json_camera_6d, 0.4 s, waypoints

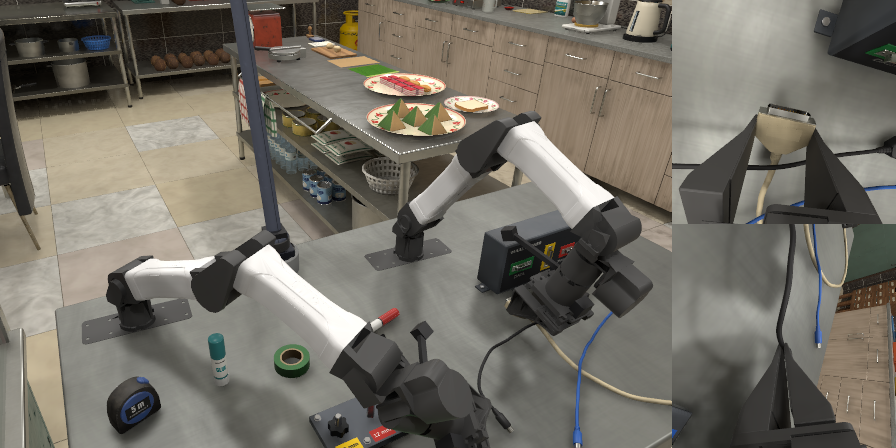R 225 272 807, 82 34 45, 56 -66 -51, 3. L 346 149 992, -18 69 70, 85 -24 46, 52. Camera 679, 0 -86 -50
{"right": {"position": [0.225, 0.272, 0.807], "rotation": [-0.122, -0.671, 0.732, 0.555, -0.657, -0.509], "gripper": 0.003}, "left": {"position": [0.346, 0.149, 0.992], "rotation": [-0.487, -0.681, 0.547, 0.854, -0.241, 0.460], "gripper": 0.052}}

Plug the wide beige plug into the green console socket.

{"right": {"position": [0.225, 0.271, 0.808], "rotation": [-0.127, -0.670, 0.731, 0.556, -0.659, -0.507], "gripper": 0.000}, "left": {"position": [0.377, 0.132, 1.024], "rotation": [-0.437, -0.721, 0.538, 0.878, -0.210, 0.431], "gripper": 0.043}}
